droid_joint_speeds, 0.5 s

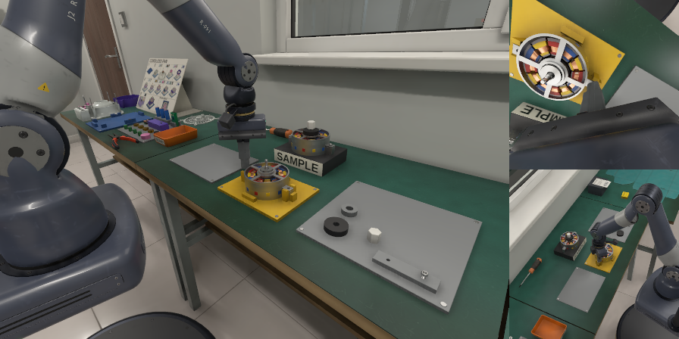R joints -10 36 101 0 43 -48, 452 72 57, 0 0 -100, -85 53 0, 0. Torso joints 428. Base. Camera 174 -464 343, 44 78 -45, 85 -52 -6

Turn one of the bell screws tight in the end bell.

[0.03, 0.01, 0.01, 0.01, -0.02, -1.78, 1.00, 0.000, 0.000, 0.000, 0.000]
